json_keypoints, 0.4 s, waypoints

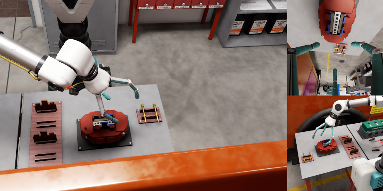R 572 152 156, -5 48 -88, -93 30 22, 115, tips 0 -61 199, 56 32 200, -57 33 200. Camera 1238 41 1027, -62 18 -77, 16 98 10
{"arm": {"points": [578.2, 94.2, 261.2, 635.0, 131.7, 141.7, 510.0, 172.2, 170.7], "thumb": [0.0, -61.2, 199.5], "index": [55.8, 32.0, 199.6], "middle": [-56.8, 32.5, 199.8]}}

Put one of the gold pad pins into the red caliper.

{"arm": {"points": [541.4, 162.6, 234.7, 564.0, 187.7, 109.5, 512.6, 259.1, 153.1], "thumb": [0.0, -41.0, 195.0], "index": [39.2, 22.2, 199.6], "middle": [-40.5, 23.3, 199.8]}}
